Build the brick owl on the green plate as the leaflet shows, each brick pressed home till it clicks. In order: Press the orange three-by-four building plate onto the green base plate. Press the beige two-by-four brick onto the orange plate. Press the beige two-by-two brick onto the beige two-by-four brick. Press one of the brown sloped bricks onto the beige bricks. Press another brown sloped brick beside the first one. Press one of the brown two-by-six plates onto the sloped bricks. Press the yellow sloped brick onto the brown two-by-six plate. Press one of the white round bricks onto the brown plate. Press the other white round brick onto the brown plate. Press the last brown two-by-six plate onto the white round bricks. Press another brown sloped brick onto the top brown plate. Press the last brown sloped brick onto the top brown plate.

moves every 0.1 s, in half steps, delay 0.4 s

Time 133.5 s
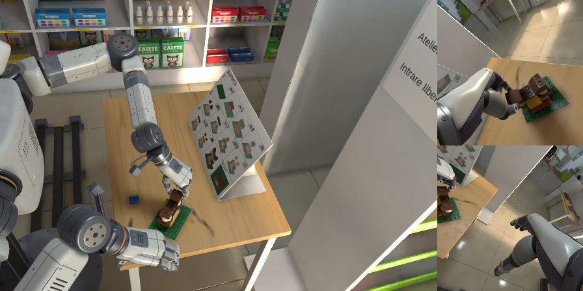C547 R487693338500600500597500525096t515488623i521606624m504606625r487607622l472604602e423674265 L499734412502600502407501537016t516475624i516434625m506455563r490457556l478458551e447664497

L500510500
L500514500
L500520500
L501524502
L501526502
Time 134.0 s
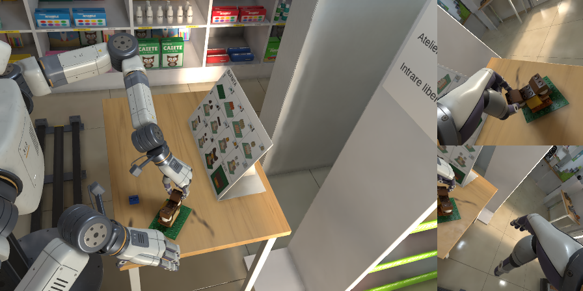C547 R487693338500600500597500525096t515488623i521606624m504606625r487607622l472604602e423674265 L499734413502600502407501537016t517475624i516434625m506455563r490457556l478458551e447665497

L501524502499500498500e500506500
L500516500498500496500e499504503
L498510501t501484496i502513496
Lt500485496i502513495m500500501
